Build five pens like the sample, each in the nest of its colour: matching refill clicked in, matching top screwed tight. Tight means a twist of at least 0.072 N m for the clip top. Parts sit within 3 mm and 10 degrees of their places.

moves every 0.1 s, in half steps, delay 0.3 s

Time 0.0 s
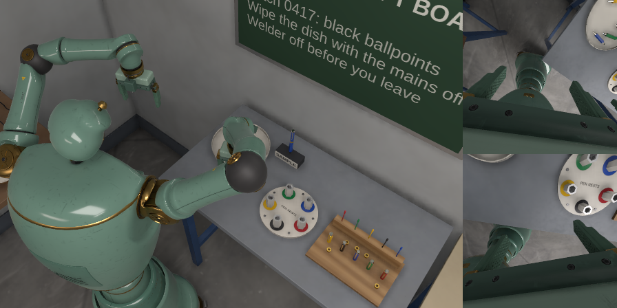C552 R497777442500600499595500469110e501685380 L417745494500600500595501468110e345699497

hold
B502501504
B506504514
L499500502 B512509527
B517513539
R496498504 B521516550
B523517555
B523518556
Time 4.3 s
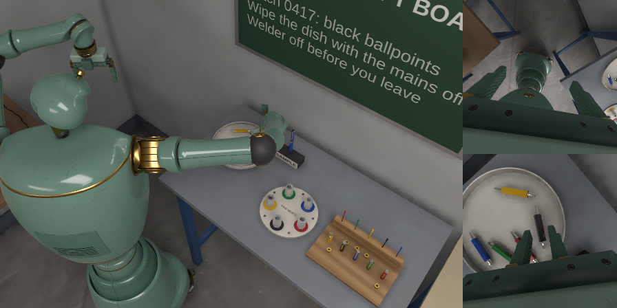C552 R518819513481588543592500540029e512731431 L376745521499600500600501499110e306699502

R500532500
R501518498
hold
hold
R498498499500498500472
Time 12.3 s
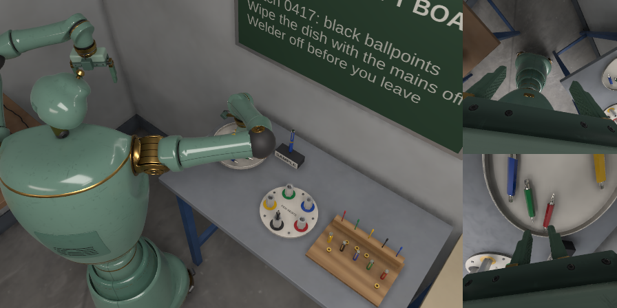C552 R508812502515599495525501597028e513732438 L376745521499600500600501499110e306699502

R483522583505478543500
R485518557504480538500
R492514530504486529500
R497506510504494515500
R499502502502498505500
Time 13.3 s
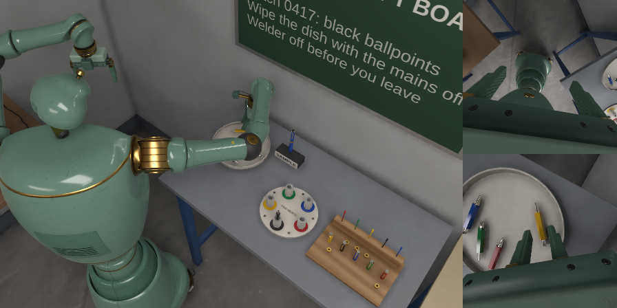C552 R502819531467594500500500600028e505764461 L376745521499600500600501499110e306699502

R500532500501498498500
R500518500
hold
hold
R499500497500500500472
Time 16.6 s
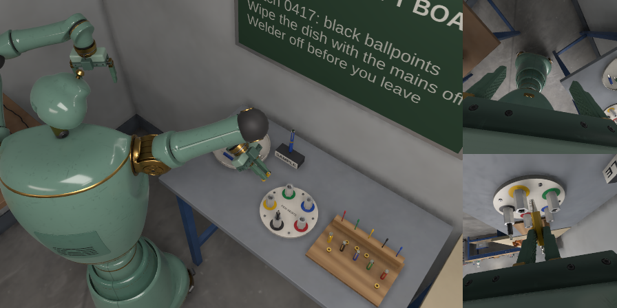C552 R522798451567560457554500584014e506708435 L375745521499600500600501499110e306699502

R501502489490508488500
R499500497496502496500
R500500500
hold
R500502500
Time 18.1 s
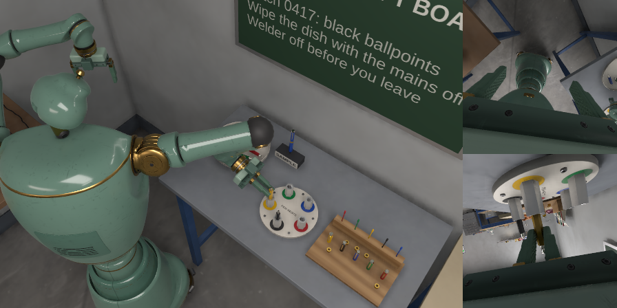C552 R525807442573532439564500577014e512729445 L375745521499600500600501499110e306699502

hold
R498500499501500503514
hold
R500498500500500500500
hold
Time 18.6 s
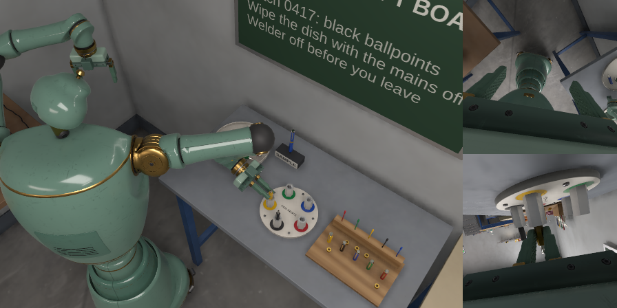C552 R525811442573532440564500577014e512734444 L376745521499600500600501499110e306699502

R497496501
R488484510
R475470523502498501500e499488502
R463468547507492508500e497480510
R456478570513488515492e496478522
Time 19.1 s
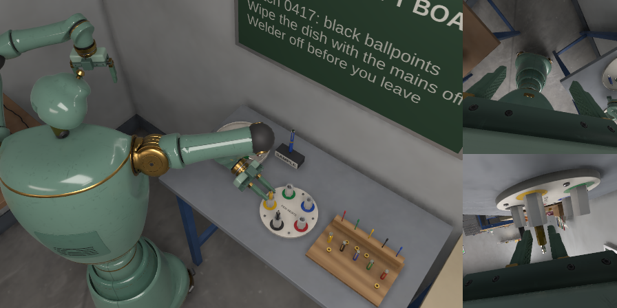C552 R525811442572533439564501577028e512734444 L376745521499600500600501499110e306699502

R457492586512486517500e495492538
R457506595512488517500e490500555
R459516600510488516500e479498579
R457522604510488516500
R457526604510488516500
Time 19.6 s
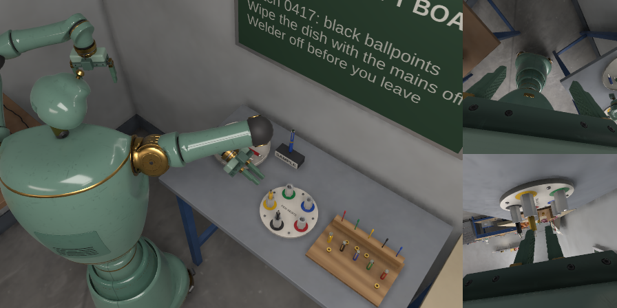C552 R516805456574543448558500582020e511730449 L375745521499600500600501499110e306699502

R458528602512488517500e467494575
R460532598511488519500e460488576
R463534596512486521500e459482564
R473532576512486521500e475488537
R482524549510486521500e494496508
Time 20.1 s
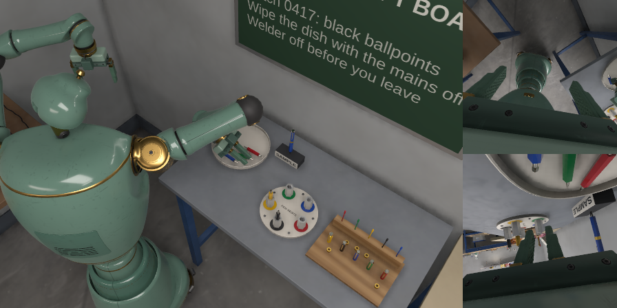C552 R505811482572557459549500587020e504729470 L376745521499600500600501499110e306699502

R493514523507490513500e501498498
Re502496496
R499500502
R498500499501500503500
hold
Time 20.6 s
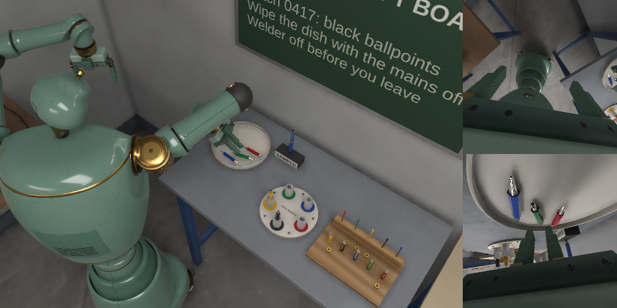C552 R499818499566570471539501592020e498726480 L376745521499600500600501499110e306699502

R501500498
R500502500
R500516500e490504515
R500532500e479506528
R500536500
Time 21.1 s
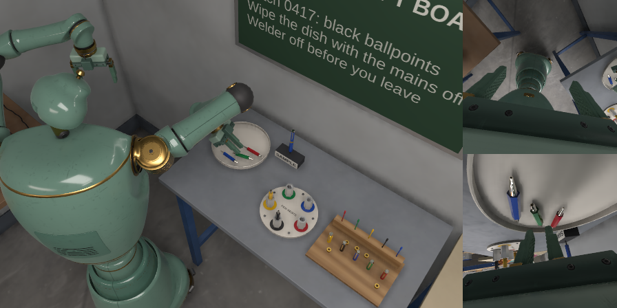C552 R499818499565571472539500592020e498726479 L376745521499600500600501499110e306699502

R498530499
R501516498
hold
hold
R498498499
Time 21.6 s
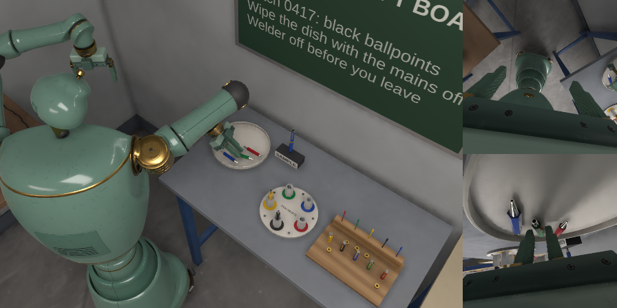C552 R499825499565571472539501592020e495729484 L375745521499600500600501499110e306699502

R498498499501500498480
hold
hold
hold
hold
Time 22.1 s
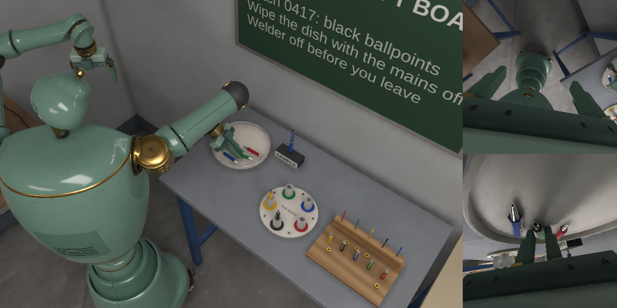C552 R499826499565571472539500592015e495729485 L376745521499600500600501499110e306699502

hold
R501482498503502508500e515480479
R507464495507504517500
R518456482514508529500
R528456471517510538500
R525470472515508532500
R519482476510506521500e542596367
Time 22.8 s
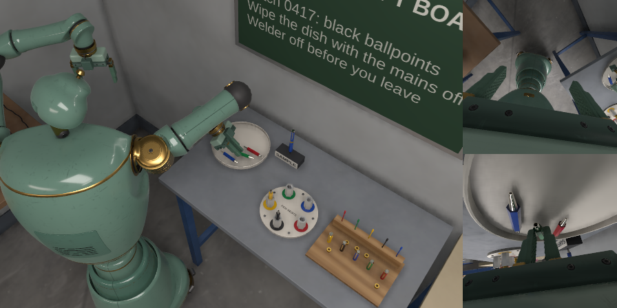C552 R499822499561575473540500592014e498726479 L375745521500600500600500499110e306699502

R516488481506502514500
R515488483506502514500
R517488479507502513500e483610427
R522486473507504513500e478580436
R537476462512506521500e470574425
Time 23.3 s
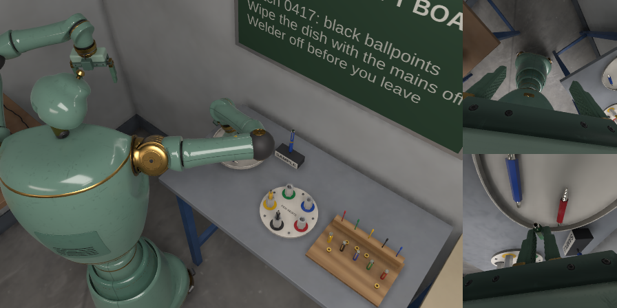C552 R505815493537591481545500589014e513745440 L375745521500600500600500499110e306699502

R554468446516508530500e463566412
R562466435519510534500e466538416
R563466431519510534500e473514428
R563466431519508534500e479498438
R565468432521508535500e484494452
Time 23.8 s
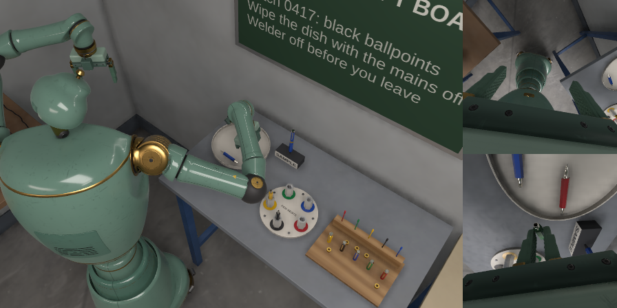C552 R512810486517598491549500587014e506770419 L375745521500600500600500499110e306699502

R564472434523510534500e488488461
R562474435525510535500e495478469
R561476436528510538500
R557480439529510541500
R547488450530510539500
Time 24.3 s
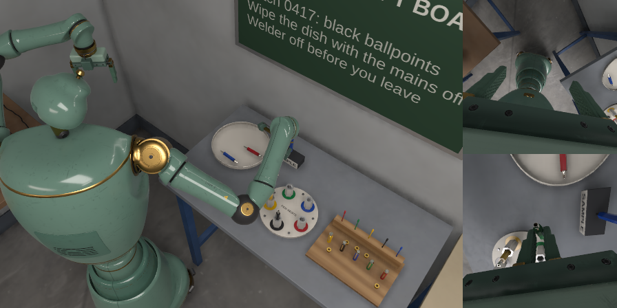C552 R529802468485598510556500583014e500771404 L376745521500600500600500499110e306699502

R537494462530510538500
R522500478525508530500
R510504489515506519500
R504502497e502492501
Re503494499
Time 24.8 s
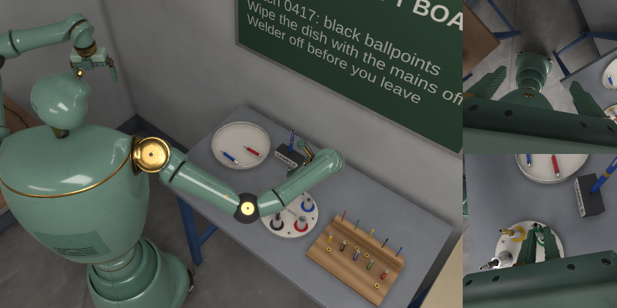C552 R542797454453580538563500578014e502764403 L376745521500600500600500499110e306699502

R500500500500500500500
hold
R499502497
R497514501503498504500
R495532502506498505500
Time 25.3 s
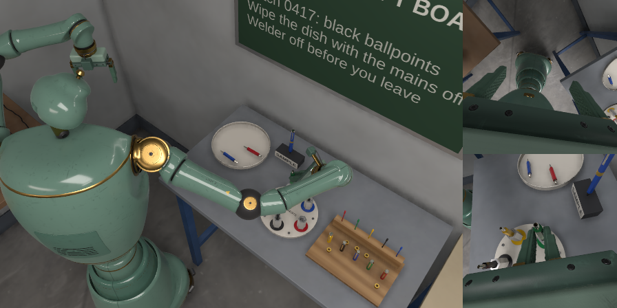C552 R544798453448573545565500576014e503762405 L375745521499600500600501499110e306699502

R496536503504498504500e502510510
R498530499e503502504
R500524500500500500500
R500522500
R501524498
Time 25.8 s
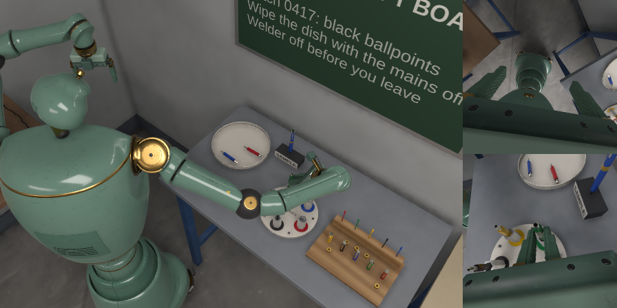C552 R543804453445570546564500577014e504764407 L376745521499600500600501499110e306699502

R500526500
R498518499
hold
hold
R500500500500500500514
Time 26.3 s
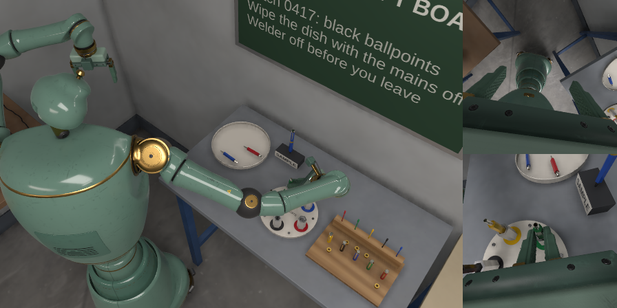C552 R543810453445570546564500577014e503766408 L376745521499600500600501499110e306699502

hold
hold
hold
R501496498
R508482493
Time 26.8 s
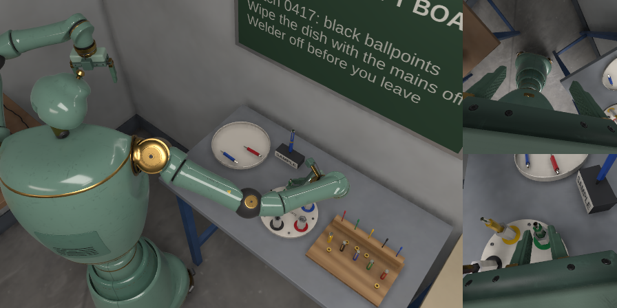C552 R543811453445570546564500577028e503767409 L376745521499600500600501499110e306699502

R516462486499500497500
R513442497493498492500
R501432516487498487500
R481438547486498484500
R462456568487498485500
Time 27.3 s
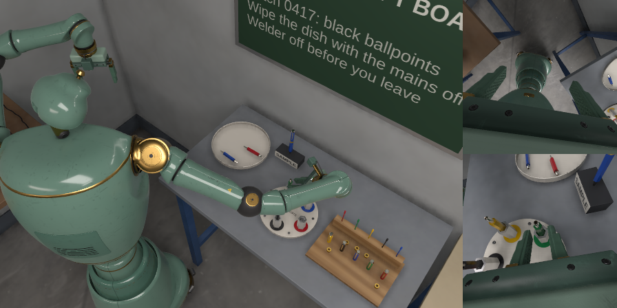C552 R545808452446570546564499577028e504764409 L376745521499600500600501499110e306699502

R449478580490498488500
R446492582492500489500
R442500585492500489500
R442508585492498489500
R442518585492498489500
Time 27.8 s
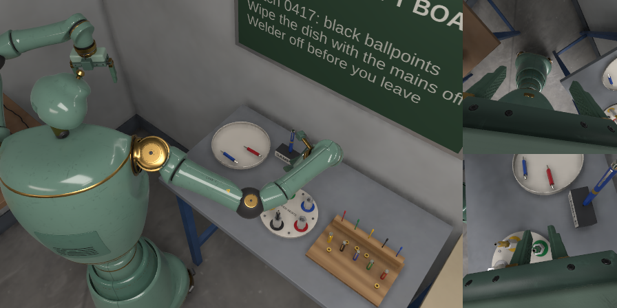C552 R539795464455582536563500578028e504760404 L375745521499600500600501499110e306699502

R444528581492500489500e509512536
R446540578492500489500
R448550573492500489500
R456564561492498489500
R466572550493498487500
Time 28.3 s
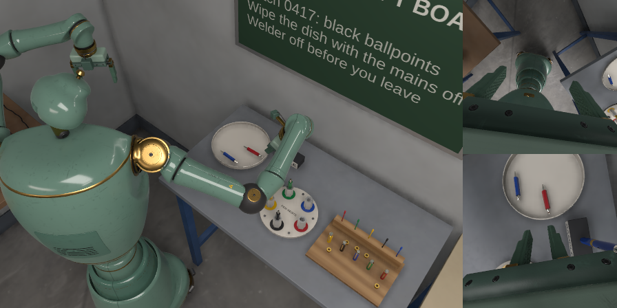C552 R524799487463589528562500578028e506762410 L376745521499600500600501499110e306699502

R477570533494500490500
R488556516496500491500
R496532504
hold
R500502500
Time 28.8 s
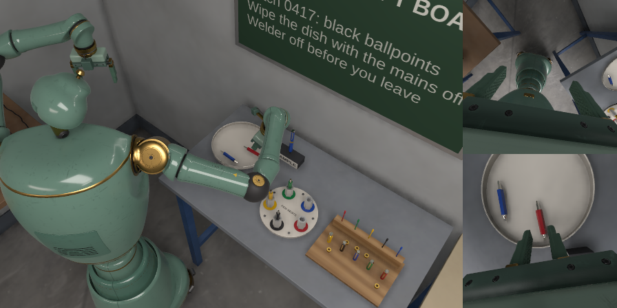C552 R514815501472594521561501579028e508762420 L376745521499600500600501499110e306699502

hold
R500502500
R499514502
R497532501
R497538501
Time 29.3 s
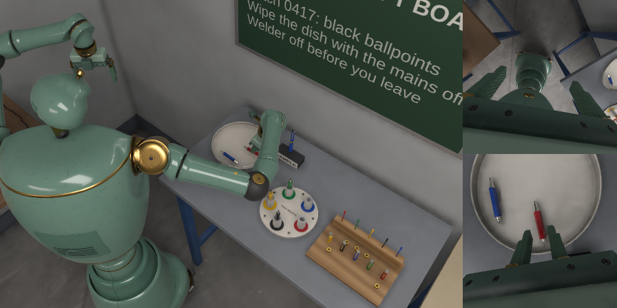C552 R513819502474595520561500579028e508763421 L376745521499600500600501499110e306699502

R500534500
R500518500
hold
hold
hold
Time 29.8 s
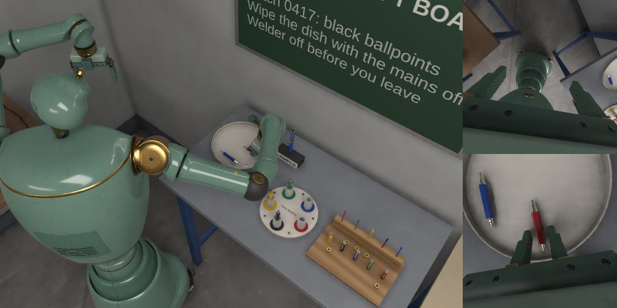C552 R513827502474594520561500579028e508765422 L376745521499600500600501499110e306699502

R500500500500500500472
hold
hold
hold
hold
hold
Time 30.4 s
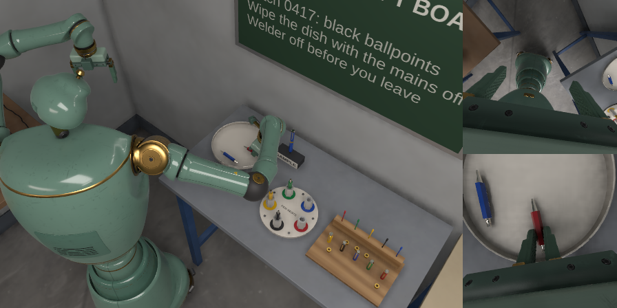C552 R513827502474594520561500579014e508765422 L376745521499600500600501499110e306699502

R499482497498514499500
R500464496498530499500
R501458494496554496500
R504462491493574496500
R506464487491584496500
R506462483488588496500
R509462478485588499500e504478491
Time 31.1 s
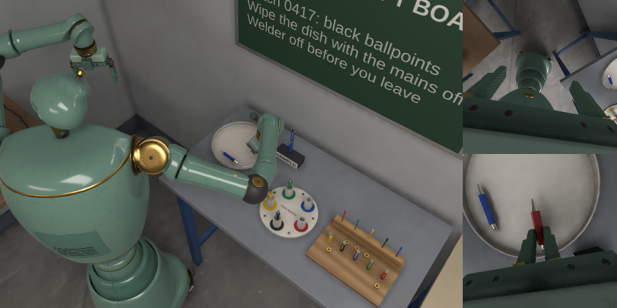C552 R513822502481595523577500564014e507764418 L376745521499600500600501499110e306699502

R512462472484588501500e504488502
R513464469483588503500e504488504
R516462463481590506500e505488507
R520462456481590511500e504494506
R521464453482590513500e502494501
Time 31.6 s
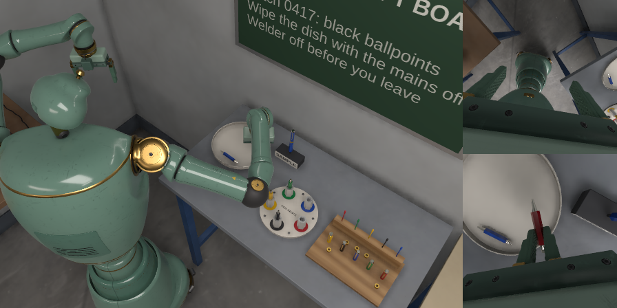C552 R515812497502598520599500490014e507760414 L375745521499600500600501499110e306699502

R523466449483588516500e500496496
R526464444486588520500e498494490
R529466438488588523500e495490478
R529468434491588527500e493488470
R530470430496586527500e488490461
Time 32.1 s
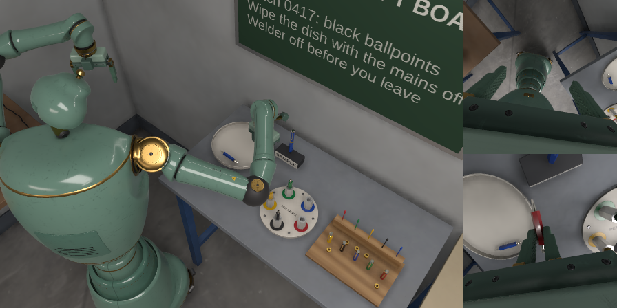C552 R521802485502600502560501420014e508758414 L376745521499600500600501499110e306699502

R533472429500582527500e484496456
R532474427504580529500e478502451
R533476425508578529500e473502446
R533480425511576528500e468504444
R533482425516574526500
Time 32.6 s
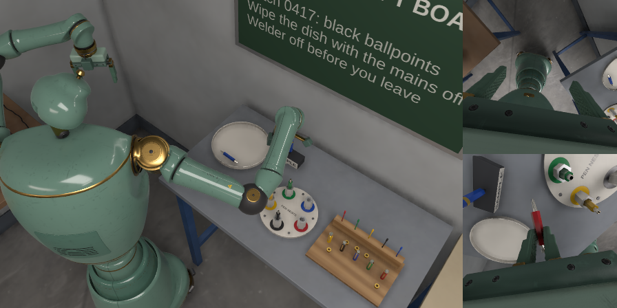C552 R529794468480598504486501401014e505757405 L376745521499600500600501499110e306699502

R532486427520568523500
R533488425523568521500
R533492429527564518500e454532457
R532498431530560515500e451544464
R529504434532558512500e450552471
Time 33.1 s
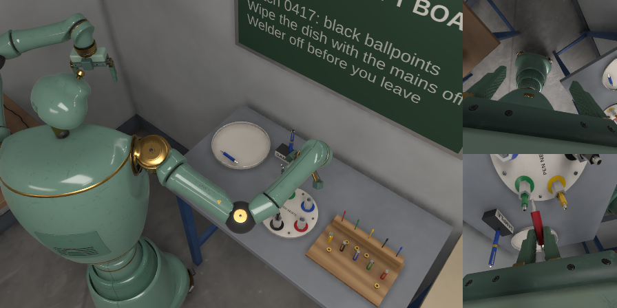C552 R537789449469589535425500433014e496758390 L376745521500600500600500499110e306699502

R527506437534554508500e448556479
R527512442538550505500e446560487
R524520447541546503500e449568499
R520528456543540499500e455576513
R514534467542532496500
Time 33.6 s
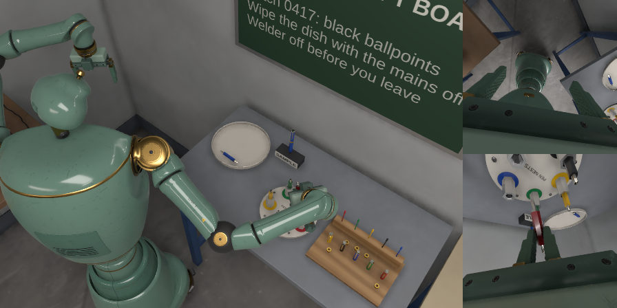C552 R546789431488570570401500483014e483769381 L376745521499600500600501499110e306699502

R509534478538522496500
R504528487529514496500
R503516495514508498500
hold
hold
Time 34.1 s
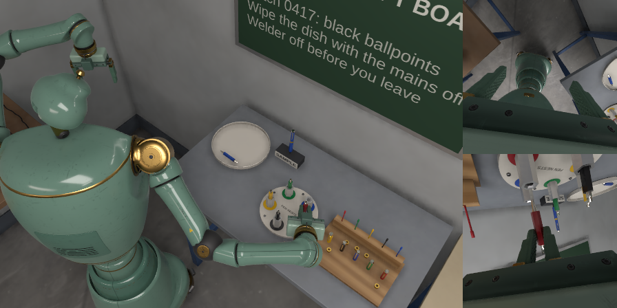C552 R550796420515539591401500516014e472786384 L376745521499600500600501499110e306699502

hold
R497518505498500499500
R496534509497502501500
R496538507497502501500
R498532504e501514516
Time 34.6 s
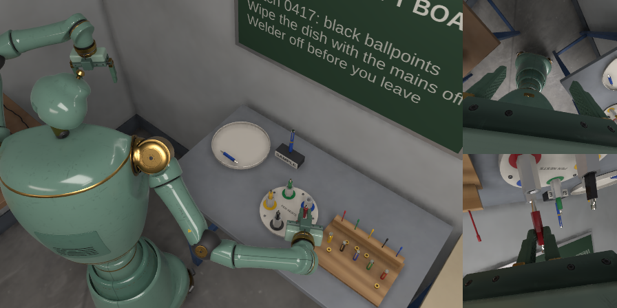C552 R551798420518533593402500519014e471789386 L376745521499600500600501499110e306699502

R500526500
R500524500
R498524499
R498526499
R498518499
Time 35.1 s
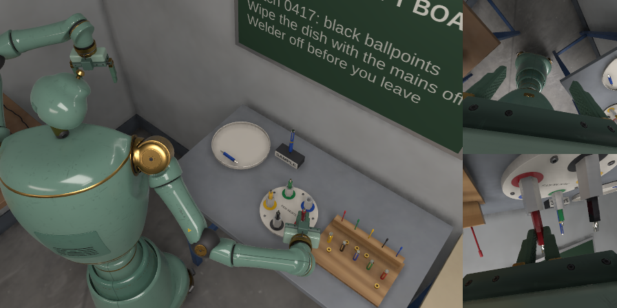C552 R550807421519534592402500520014e470793389 L376745521499600500600501499110e306699502

hold
hold
R498500499500500500514
hold
hold
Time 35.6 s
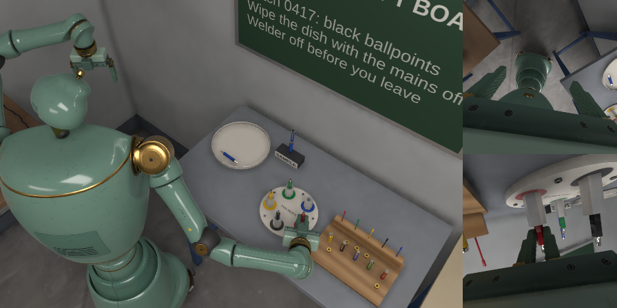C552 R550811421519534592402500520014e470794391 L376745521499600500600501499110e306699502

hold
R500496496
R496482485500498500500
R491464473497496501500
R478446469493484501500
R461434476488472501500e510446453
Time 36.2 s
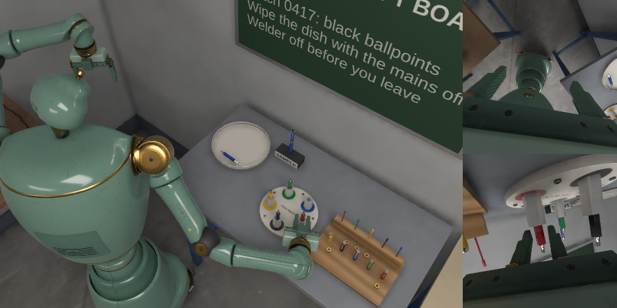C552 R550811421519534592402500520028e470794390 L376745521499600500600501499110e306699502

R444442510487464500500e498460463
R429458548485462499500e486480475
R426476573487466500500e480498486
R429490581489470499500e482508496
R434500583491474500500e487516504
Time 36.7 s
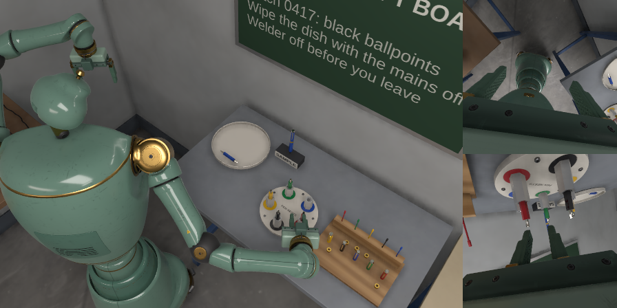C552 R542798416503541591400501503028e470784381 L376745521499600500600501499110e306699502

R437504587491476500500e492520512
R441508587494478499500
R442512590494480499500e498510508
R443516588493480496500
R443518588493480496500
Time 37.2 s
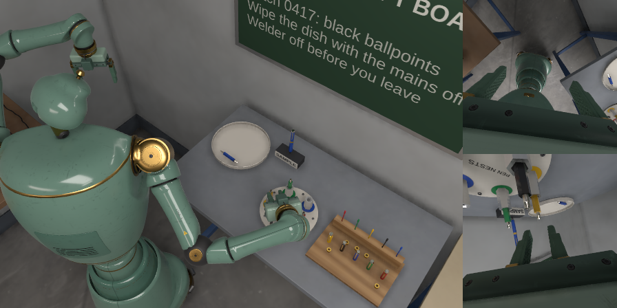C552 R524796437481551584403500478028e466786380 L376745521499600500600501499110e306699502

R444520590493480496500
R446520590495480497500
R447522588495480497500
R447526588493480496500
R449530589492478494500
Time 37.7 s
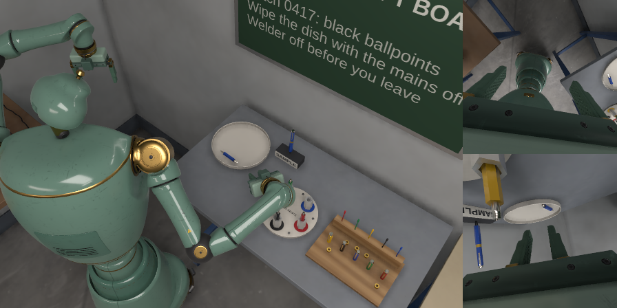C552 R509801461468558575408500460028e467790384 L375745521499600500600501499110e306699502

R452534588492476494500
R455540582492474494500e539514562
R459542573490472493500e537514565
R471540555491472491500
R482536536494476490500
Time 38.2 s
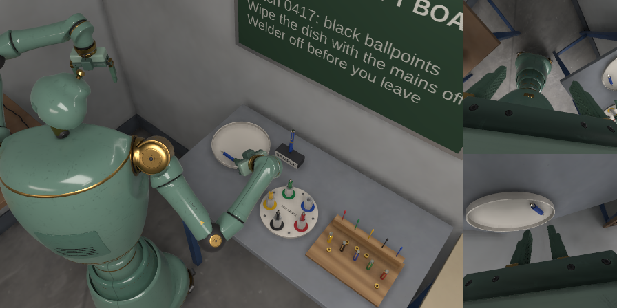C552 R496808483456564563418500443028e476793395 L375745521499600500600501499110e306699502

R492522516496486494500
R497508505
hold
hold
R496516503502500501500
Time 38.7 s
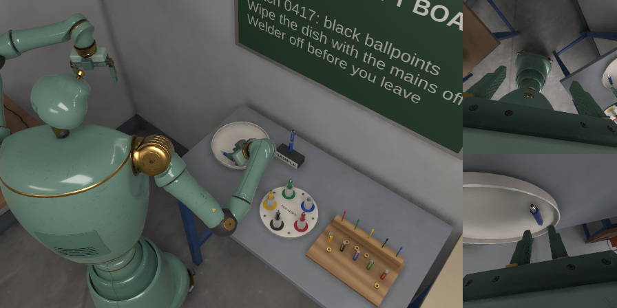C552 R489818496448571548432500427028e483795407 L376745521499600500600501499110e306699502

R496534504
R496538503e479522510
R500530500e482518509
R498518499
hold
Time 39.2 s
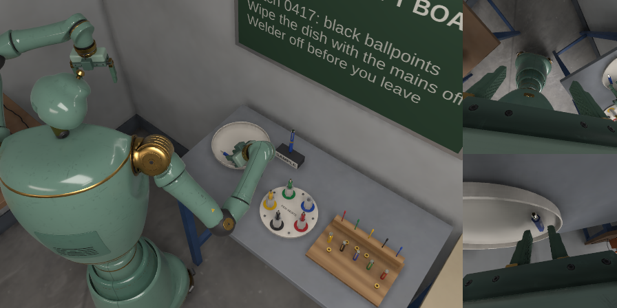C552 R489823497448570548432500426028e482797408 L376745521499600500600501499110e306699502

hold
hold
R500500500500498500472
hold
hold
hold
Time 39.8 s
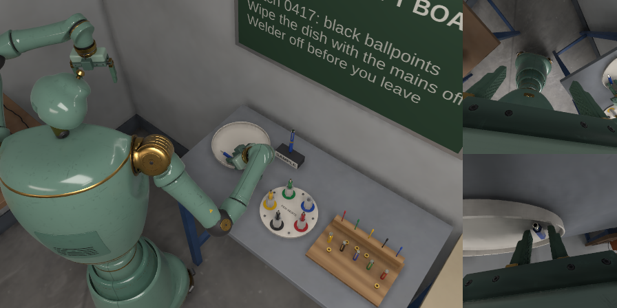C552 R488826497448570548432500426028e479799409 L376745521499600500600501499110e306699502

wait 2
R502480496495496493500
R508462493489488486500
R520452483481478475500
R535448470474470467500e579418508
R551442456474468462500e573408505
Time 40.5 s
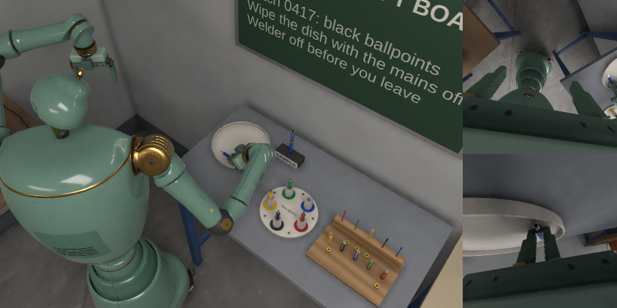C552 R488825496448572546434500425014e481798409 L376745521499600500600501499110e306699502

R565436445476468459500e561408499
R572438440479470461500
R575444439482472464500
R577446435486474466500
R579450435488476465500
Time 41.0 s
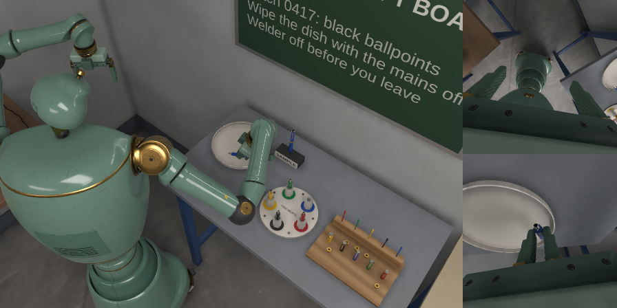C552 R500811487466592518454501411014e499777409 L376745521499600500600501499110e306699502

R581452431489476463500
R584454430489476463500
R585458428492476462500
R585464428494476463500
R586472427495476460500e469534469
